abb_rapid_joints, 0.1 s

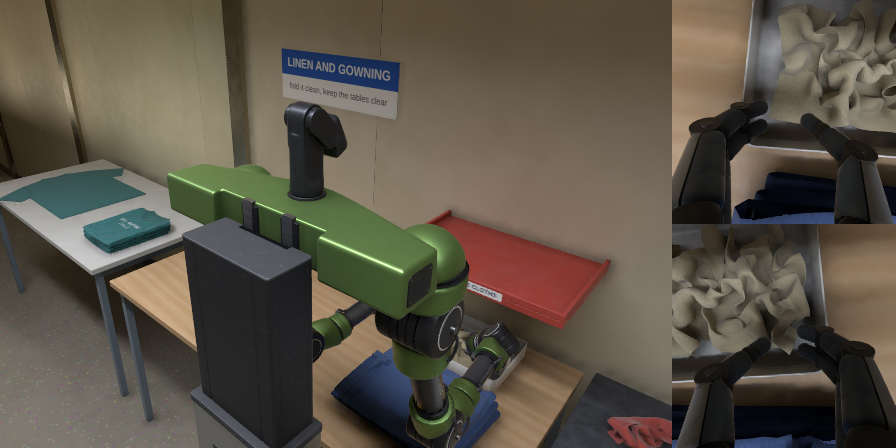R joints -2 13 87 41 -74 78, 660 -136 67, 50 1 -87, 0 -100 0, 28, tips 0 -23 146, 12 22 147, -12 22 146. L joints -9 14 86 38 -69 84, 658 80 67, 50 1 -87, 1 -100 0, 35, tips 0 27 146, 12 -25 147, -12 -25 147. Torso joints 633. Base. Camera -557 -583 1107, 68 59 -43, 66 -75 1
T_ROB_R: MoveAbsJ [-1.6,13.2,86.9,41.5,-73.7,77.8], vmax, fine, tool0;
T_ROB_R: g_MoveTo 28.2;
T_ROB_R: Set_thumb [0.0,-23.1,145.6];
T_ROB_R: Set_index [11.5,22.3,146.6];
T_ROB_R: Set_middle [-11.5,22.1,146.4];
T_ROB_L: MoveAbsJ [-8.8,13.6,86.4,37.8,-69.1,84.2], vmax, fine, tool0;
T_ROB_L: g_MoveTo 35.3;
T_ROB_L: Set_thumb [0.0,27.1,145.6];
T_ROB_L: Set_index [11.5,-25.5,146.6];
T_ROB_L: Set_middle [-11.5,-25.2,146.6];
Set_torso [632.8];
Set_base [0.0,0.0,0.0];

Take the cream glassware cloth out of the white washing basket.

T_ROB_R: MoveAbsJ [-1.6,14.7,85.2,40.7,-75.2,79.1], vmax, fine, tool0;
T_ROB_R: g_MoveTo 16.0;
T_ROB_R: Set_thumb [0.0,-17.6,144.1];
T_ROB_R: Set_index [11.5,17.9,145.6];
T_ROB_R: Set_middle [-11.5,18.6,145.4];
T_ROB_L: MoveAbsJ [-8.7,15.0,84.6,37.8,-70.0,84.9], vmax, fine, tool0;
T_ROB_L: g_MoveTo 21.2;
T_ROB_L: Set_thumb [0.0,20.6,143.7];
T_ROB_L: Set_index [11.5,-21.0,145.1];
T_ROB_L: Set_middle [-11.5,-20.2,145.1];
Set_base [0.1,0.1,0.0];
